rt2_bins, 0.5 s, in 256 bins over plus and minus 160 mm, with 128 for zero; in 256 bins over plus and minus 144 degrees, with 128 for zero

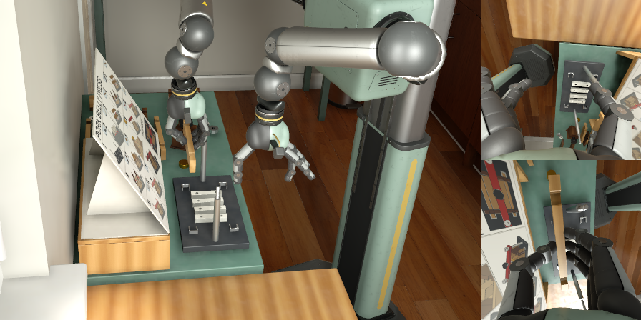R 493 -33 189, -15 -14 -98, -95 29 11, 9, tips 0 -14 145, 23 13 146, 0 13 146, -23 12 147. L 415 221 223, 0 0 -100, 96 -27 0, 96, tips 0 58 145, 23 -102 129, 0 -56 147, -23 -102 129. Base. Camera 1033 1304 1078, -38 -74 -55, -91 42 6

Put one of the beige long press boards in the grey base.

0 142 178 67 128 128 128 255 128 128 128 128 128 128 128 128 128 128 128 128 128 128 128 128 128 128 60 128 128 128 128 128 128 128 128 128 128 128 128 128 128 128
